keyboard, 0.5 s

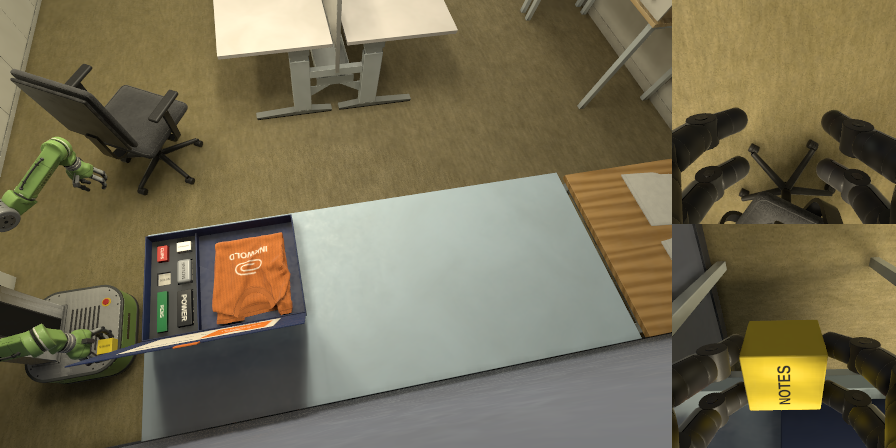R -793 1386 153, 24 97 4, -18 0 98, 45, tips 18 -30 146, 18 31 146, -18 30 146, -18 -30 146. L -1016 1393 828, 0 100 0, -98 0 -19, 47, tips 18 32 147, 18 -32 147, -18 -32 146, -18 31 146. Base. Camera 1459, 2 91 42, 100 -2 0

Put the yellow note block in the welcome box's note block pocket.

R> d3 r13 w27 x14 L> x1
